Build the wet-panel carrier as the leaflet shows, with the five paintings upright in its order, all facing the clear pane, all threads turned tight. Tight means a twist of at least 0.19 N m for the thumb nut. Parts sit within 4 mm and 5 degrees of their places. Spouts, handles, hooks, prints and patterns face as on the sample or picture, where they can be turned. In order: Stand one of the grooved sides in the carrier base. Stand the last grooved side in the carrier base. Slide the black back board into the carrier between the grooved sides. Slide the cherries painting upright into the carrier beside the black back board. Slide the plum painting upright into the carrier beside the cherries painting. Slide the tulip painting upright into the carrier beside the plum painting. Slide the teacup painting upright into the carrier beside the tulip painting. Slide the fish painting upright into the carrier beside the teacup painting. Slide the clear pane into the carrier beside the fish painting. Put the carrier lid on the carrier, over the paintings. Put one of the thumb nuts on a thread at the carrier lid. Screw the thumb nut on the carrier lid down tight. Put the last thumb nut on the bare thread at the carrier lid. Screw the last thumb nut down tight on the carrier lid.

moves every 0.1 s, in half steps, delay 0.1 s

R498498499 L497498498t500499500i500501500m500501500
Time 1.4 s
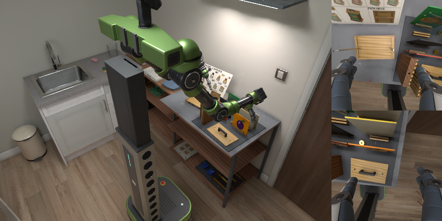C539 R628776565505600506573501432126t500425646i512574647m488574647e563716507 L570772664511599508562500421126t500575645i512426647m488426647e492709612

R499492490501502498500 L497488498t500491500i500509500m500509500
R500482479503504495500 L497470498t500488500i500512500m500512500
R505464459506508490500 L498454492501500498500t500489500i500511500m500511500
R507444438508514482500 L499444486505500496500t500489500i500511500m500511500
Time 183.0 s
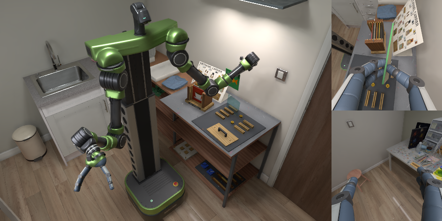C539 R414721391503550413400500497126t500425646i512574647m488574647e414755495 L626738650457582537576511563000t500506643i512492646m488492646e567738601

L366494540499490497500
L363502540498490499500
L363506540498490499500
L363508540498490499500
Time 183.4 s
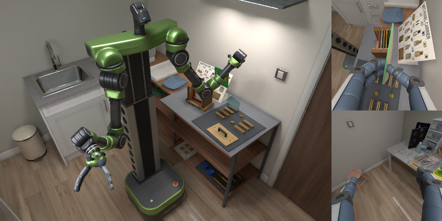C539 R414721391503550414400500497126t500425646i512574647m488574647e414755495 L605738657457583534573510567000t500506643i512492646m488492646e555746603

L365508541501490498500
L365508541499490497500
L365508541499492497500t500475484m500525486
L367508541498492499500
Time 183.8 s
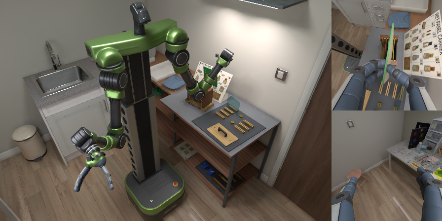C539 R414721391503550414400500497126t500425646i512574647m488574647e414755495 L584739663457584532570509571000t500506643i512492646m488492646e542751604

L382516535500492500500
L409530527500494500500
L440540517
L469544510500498500500
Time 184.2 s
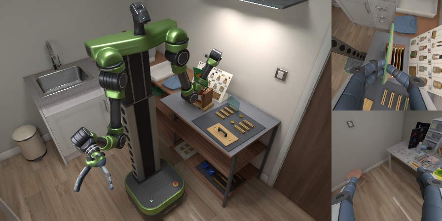C539 R413721391503550414400500497126t500425646i512574647m488574647e414755495 L569742668456585530568509573000t500506643i512492646m488492646e534754603

L486536504
hold
L497510501
hold
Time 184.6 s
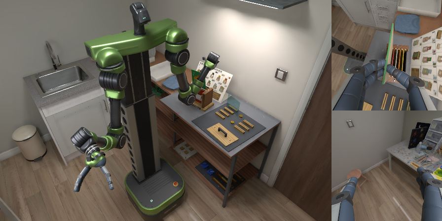C539 R414721391503550414400500497126t500425646i512574647m488574647e414755495 L566748669456585530567509574000t500506643i512492646m488492646e528756600

hold
L499500502
hold
hold
L499500502
L501502503
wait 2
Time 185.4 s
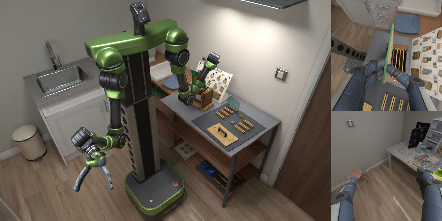C539 R414721391503550414400500497126t500425646i512574647m488574647e414755495 L566748669456585530567509574000t500506643i512492646m488492646e528756600

hold
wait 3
L498502503499498502500
L498504503497498505500
L497508505495496509500t500475485i500525486
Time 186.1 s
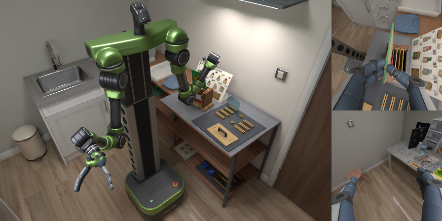C539 R413721391503550414400500497126t500425646i512574647m488574647e414755495 L566748669455584529567510574000t500506643i512492646m488492646e528756600

L499508506495498509500
L500506504
hold
hold
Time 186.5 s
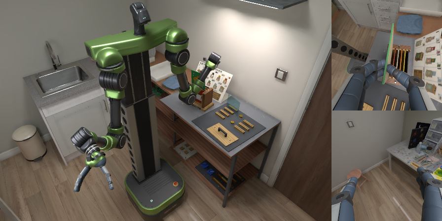C539 R414721391503550414400500497126t500425646i512574647m488574647e414755495 L566750670451583527565514574000t500506644i512492646m488492646e530756601

L497500501
hold
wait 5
L499506502
L499512502500498500500
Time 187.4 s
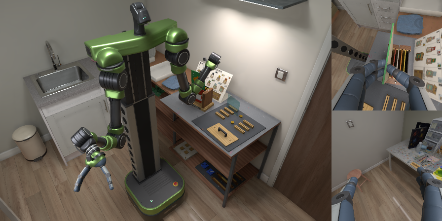C539 R414721391503550414400500497126t500425646i512574647m488574647e414755495 L566750670451583527565514574000t500506644i512492646m488492646e529756601

L499516502
L497516501
L495514504
L494512506
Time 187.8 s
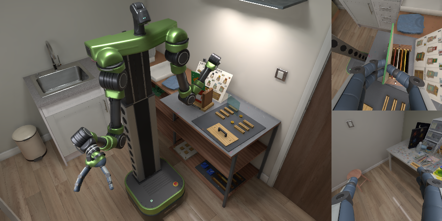C539 R414721391503550414400500497126t500425646i512574647m488574647e414755495 L566752670451583527565514575000t500506644i512492646m488492646e528756600

L494512506
L496514503
L497516501
L497516501
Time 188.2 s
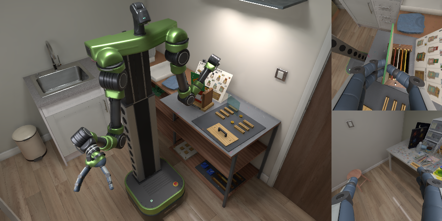C539 R414721391503550414400500497126t500425646i512574647m488574647e414755495 L565755670451583527565514575000t500506644i512492646m488492646e527757599

L499512502
L499506502
hold
hold
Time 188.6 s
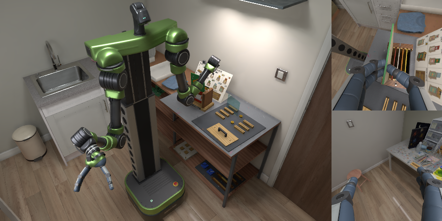C539 R414721391503550414400500497126t500425646i512574647m488574647e414755495 L565756670451583526565514575000t500506644i512492646m488492646e526757598

hold
Lt500476485m500526485
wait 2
L501508498501500503500
L505518496504502505500
L506530494506502506500
L507536492506502506500
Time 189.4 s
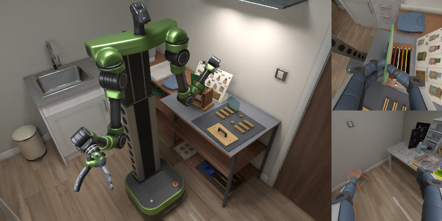C539 R414721391503550414400500497126t500425646i512574647m488574647e414755495 L566757670450583527565514575000t500506644i512492646m488492646e526757598

L506546494504500505500
L505556496504500505500
L504566497
L501576498
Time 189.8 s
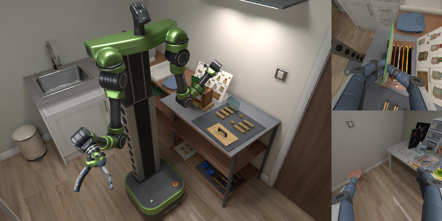C539 R414721391503550414400500497126t500425646i512574647m488574647e414755495 L567765669448580530565514575000t500506644i512492646m488492646e522758594

L500580500
L497580501
L497572501
L497562501
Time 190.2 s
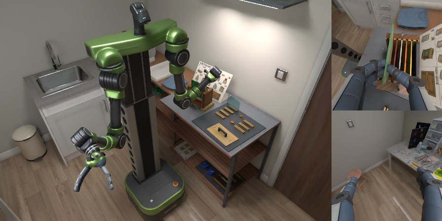C539 R414721391503550414400500497126t500425646i512574647m488574647e414755495 L567778668447579530565514575000t500506644i512492646m488492646e518758591

L497550501
L499538502
hold
L499512502
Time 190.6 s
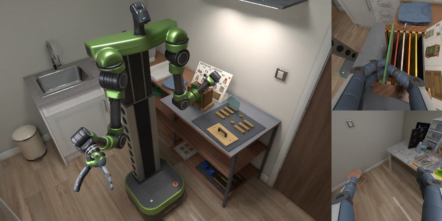C539 R414721391503550414400500497126t500425646i512574647m488574647e414755495 L567785668447579531565514575000t500506644i512492646m488492646e517759590

hold
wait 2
Lt500482490i500520490m500520490
Lt500494497i500507497m500507497
Lt500501500i500499500m500499500
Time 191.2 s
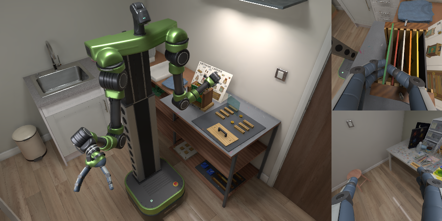C539 R414721391503550414400500497126t500425646i512574647m488574647e414755495 L567787668448580530565514575000t500507644i512492646m488492646e516759590

Lt500502500i500498500m500498500
Lt500502500i500497500m500497500
Lt500503500i500496500m500496500
hold
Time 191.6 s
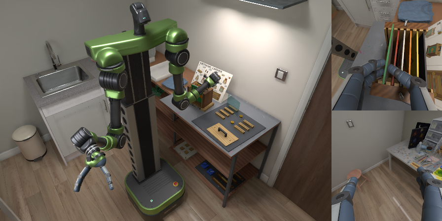C539 R414721391503550414400500497126t500425646i512574647m488574647e414755495 L567787668448580531565514575004t500510644i512489646m488489646e516759590

Lt500503500i500498500
Lt500503501i500499500m500498500
Lt500503501i500499500
Lt500503501
L499494502t500503501
L499488502t500503501
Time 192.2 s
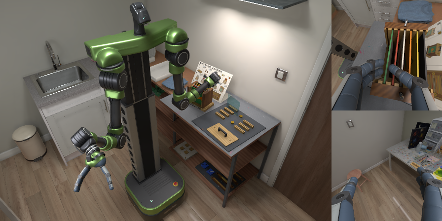C539 R413721391503550414400500497126t500425646i512574647m488574647e414755495 L567787668448580531565514575011t500513645i512486646m488486646e516759590

L499484502t500503501
L499484502t500501500
L499488502
hold
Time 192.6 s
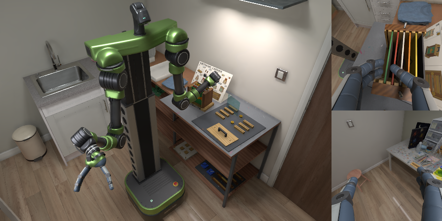C539 R414721391503550414400500497126t500425646i512574647m488574647e414755495 L567785668448580531565514575014t500516646i512486646m488486646e516759590

hold
Li500499500
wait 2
L499484502t500502500i500498500m500497500
L500466500
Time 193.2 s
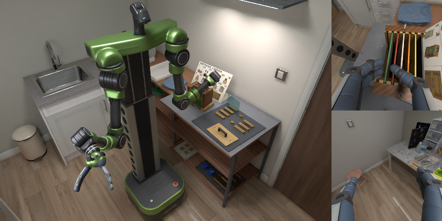C539 R413721391503550414400500497126t500425646i512574647m488574647e414755495 L567784668448580531565514575014t500516645i512485646m488485646e517759590

L508448498500502500500m500498500
L520442493502504501500
L547456485503506502500
L574476475507510504500
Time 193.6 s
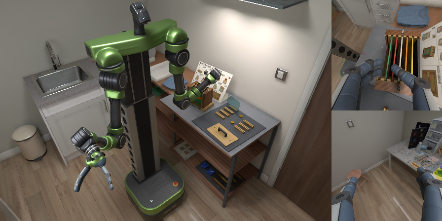C539 R413721391503550414400500497126t500425646i512574647m488574647e414755495 L569776668448579532566513574018t500518645i512483646m488483646e520758592

L600496464509514505500
L616506460513516505500
L626512455513518505500
L628512455513518505500
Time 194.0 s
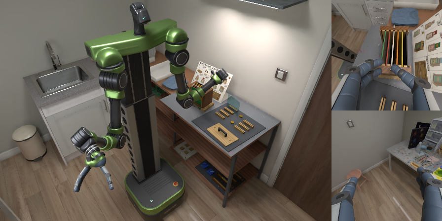C539 R414721391503550414400500497126t500425646i512574647m488574647e414755495 L585775662448576540571511570018t500518645i512483646m488483646e528757593

L629512453511520504500
L628512455511520504500
L627512454511520504500
L627512454513520505500
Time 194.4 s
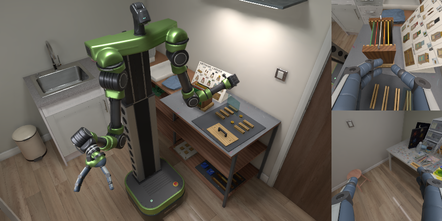C539 R414721391503550414400500497126t500425646i512574647m488574647e414755495 L603777656450572549577509564018t500518645i512483646m488483646e537755594

L624512455512518502500
L617514458512518502500
L595526466510514503500
L571540475506512501500
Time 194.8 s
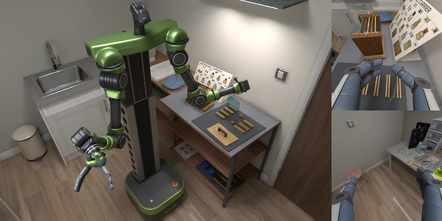C539 R414721391503550414400500497126t500425646i512574647m488574647e414755495 L626779648455566560583507555018t500518645i512483646m488483646e553749592

L540548486
L517548494
L505534498
hold
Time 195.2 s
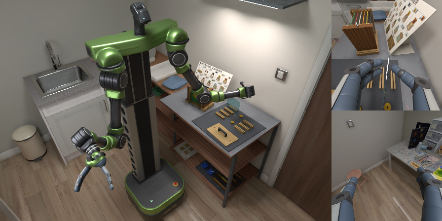C539 R414721391503550414400500497126t500425646i512574647m488574647e413755495 L633787645456564563585506552018t500518645i512483646m488483646e557747591

hold
L497500501500500500500
hold
hold
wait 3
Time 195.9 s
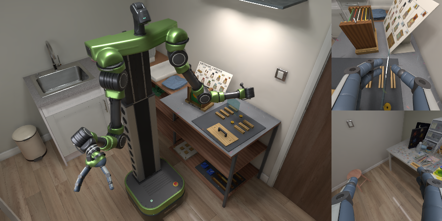C539 R414721391503550414400500497126t500425646i512574647m488574647e414755495 L633788645457564563585506552018t500518645i512483646m488483646e557747591

hold
hold
L497498501
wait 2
L497510501
L497522501
L497536501
L497540501
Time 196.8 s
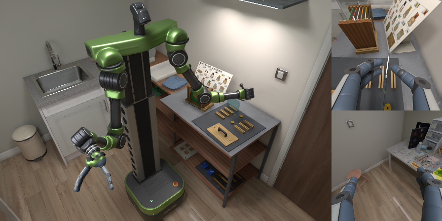C539 R414721391503550414400500497126t500425646i512574647m488574647e413755495 L633791645456564563585506552018t500518645i512483646m488483646e557747591

L497540501
L497534501500500500500
L497524501
hold
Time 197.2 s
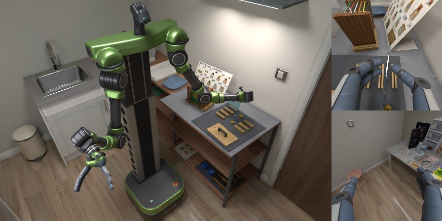C539 R414721391503550414400500497126t500425646i512574647m488574647e413755495 L633797645456564563585506552018t500518645i512483646m488483646e557746591

hold
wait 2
Lt500495500i500504500m500505500
hold
Lt500495500i500504500
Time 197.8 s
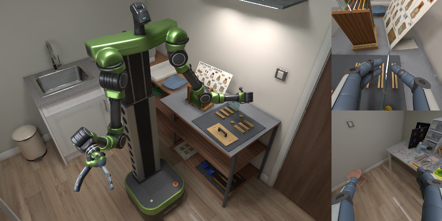C539 R414721391503550414400500497126t500425646i512574647m488574647e413755495 L633798645456564563585506552014t500516645i512485646m488485646e558746591

Lt500495500i500504500m500505500
Lt500495500i500504500m500505500
Lt500495500i500504500m500505500
Lt500495500i500504500m500505500
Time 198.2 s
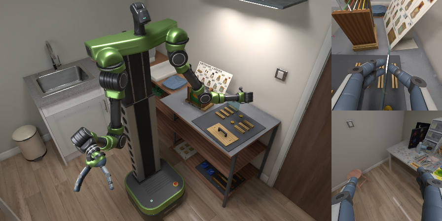C539 R414721391503550414400500497126t500425646i512574647m488574647e413755495 L633798645456564563585506552003t500510645i512489646m488490647e558746591

Lt500501500i500505500m500500499
Lt500494497i500504498m500505498
Lt500481490i500513494m500514493
Lt500471481i500520488m500522488
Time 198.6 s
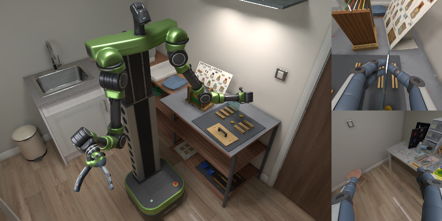C539 R414721391503550414400500497126t500425646i512574647m488574647e413755495 L633798645456564563585506552000t500508645i512492646m488492646e558746591

Lt500470479i500523487m500525486
L499488502t500471481
L499472502t500472482
L497446501
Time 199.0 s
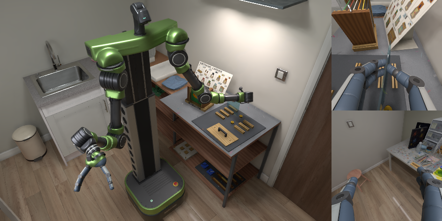C539 R414721391503550414400500497126t500425646i512574647m488574647e413755495 L633797645456564563585506552000t500506644i512492646m488492646e557746591

L498420499
L498400499
L498388499
L495384502
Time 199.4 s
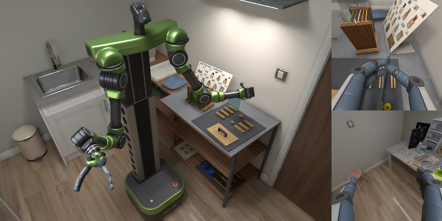C539 R414721391503550413400500497126t500425646i512574647m488574647e413755495 L633785645457564563585506552000t500506644i512492646m488492646e556747591

L489380503
L480382507500498500500
L468382512500496500500
L451388518500494500500
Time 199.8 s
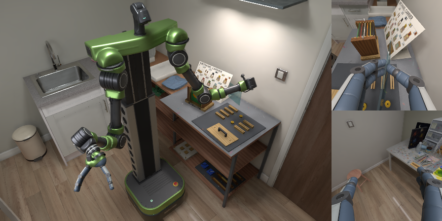C539 R414721391503550414400500497126t500425646i512574647m488574647e414755495 L631764646456564563585506553000t500506644i512492646m488492646e557747591

L431398526500492500500
L411414533497490501500
L396430538497488501500t500473482i500524486
L385448541498486499500
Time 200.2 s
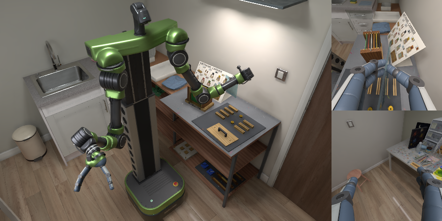C539 R414721391503550414400500497126t500425646i512574647m488574647e414755495 L619749650454565560582506556000t500506644i512492646m488492646e553748593

L376466545498484499500
L371478547498484499500
L368484548498484499500
L368486548497484501500
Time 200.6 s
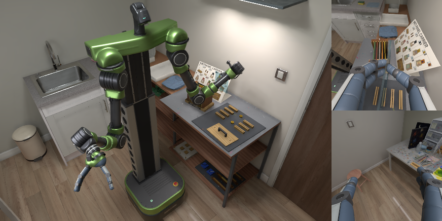C539 R414721391503550414400500497126t500425646i512574647m488574647e414755495 L599745658450566555577506563000t500506644i512492646m488492646e543753595

L368488548497484501500
L368488548498484499500
L368490548498486499500
L369490546498486499500
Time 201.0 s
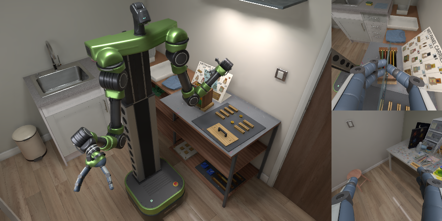C539 R414721391503550414400500497126t500425646i512574647m488574647e414755495 L578743665446567550572507569000t500506644i512492646m488492646e533756596

L373490546498486499500
L389500539498486499500
L414516532
L443532521499494502500
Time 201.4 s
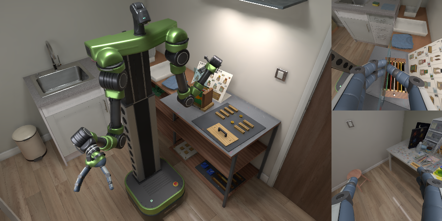C539 R413721391503550414400500497126t500425646i512574647m488574647e414755495 L559743672443569545567507574000t500506644i512492646m488492646e524757595

L470538513
L487534507
L496522503
hold
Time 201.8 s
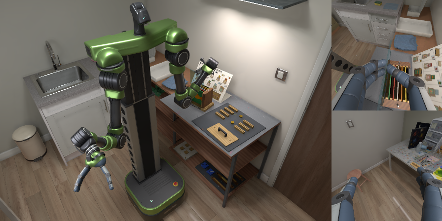C539 R413721391503550414400500497126t500425646i512574647m488574647e414755495 L556748673442568544566508575000t500506644i512492646m488492646e520758593

Lt500473483
hold
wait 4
L498508503497496498500
L499518506
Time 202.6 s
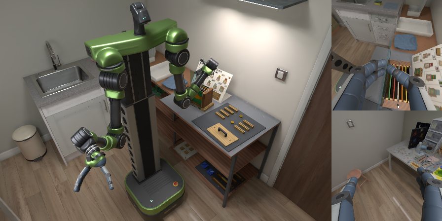C539 R414721391503550414400500497126t500425646i512574647m488574647e414755495 L556749673442568544566508575000t500506644i512492646m488492646e520758593

L499524506494494499500
L500524504
L497520505
L497516505t500474484i500524486m500526486
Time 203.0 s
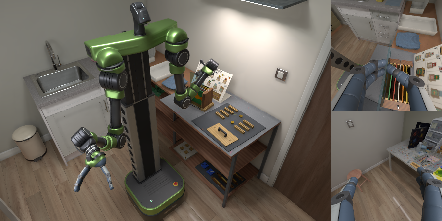C539 R414721391503550414400500497126t500425646i512574647m488574647e414755495 L556753674441570541564510576000t500506644i512492646m488492646e520758593

L495516504
L495516504
L496516503
L498516503
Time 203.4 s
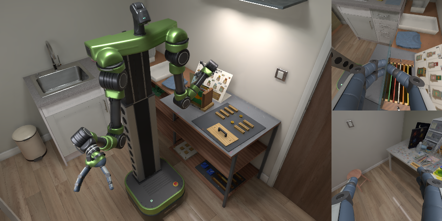C539 R413721391503550414400500497126t500425646i512574647m488574647e414755495 L555756674441570540564510577000t500507644i512492646m488492646e519758592

L499512502
hold
hold
hold
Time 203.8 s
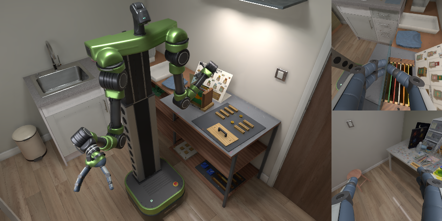C539 R414721391503550414400500497126t500425646i512574647m488574647e414755495 L555757675441570540564510576000t500507644i512492646m488492646e518758592

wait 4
L501510498502500501500
L505522496503502502500
L507536492504502505500
L509544491506502506500
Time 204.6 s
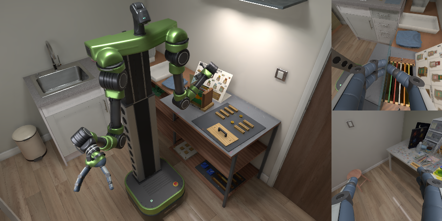C539 R413721391503550414400500497126t500425646i512574647m488574647e414755495 L556760674440568542564509576000t500507644i512492646m488492646e516759590

L507558492
L505574496
L500584500
L498588499
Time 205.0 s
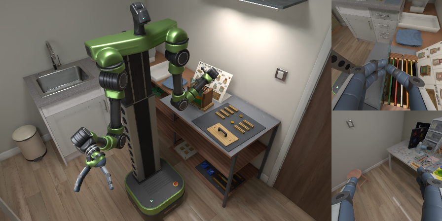C539 R414721391503550414400500497126t500425646i512574647m488574647e414755495 L557771673439566543564509576000t500507644i512492646m488492646e513759588

L497584501
L500576500
L499562502
L500546500
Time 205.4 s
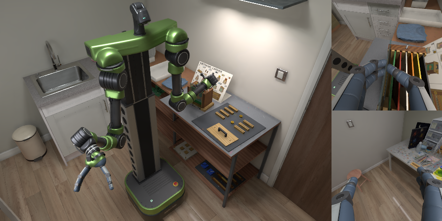C539 R413721391503550414400500497126t500425646i512574647m488574647e414755495 L557784673439566543564509576000t500507644i512492646m488492646e510759586

L499528502
hold
hold
hold
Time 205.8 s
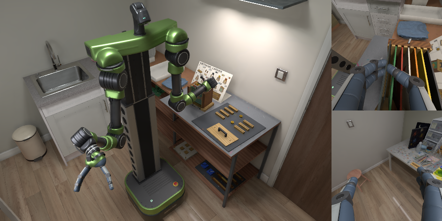C539 R413721391503550414400500497126t500425646i512574647m488574647e414755495 L557787673439566543564509576000t500507644i512492646m488492646e510759585

hold
Li500525485m500526484
Lt500480489i500519490m500520489
Lt500493497i500507497m500507497
Lt500501500i500499500m500499500
Lt500502500i500498500m500498500
Lt500502500i500497500m500497500
